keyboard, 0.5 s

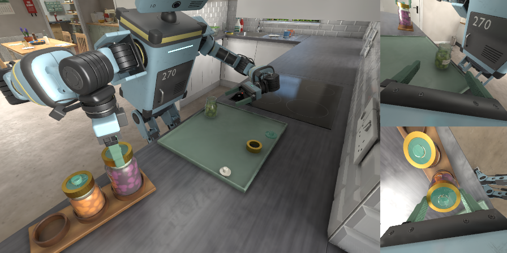R -197 317 347, 1 100 0, -45 0 89, 74. L 196 392 796, -93 27 -24, -25 -1 97, 110. Base. Camera 1381, -1 57 82, 100 2 0

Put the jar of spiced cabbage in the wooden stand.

R> f13 w1 x10
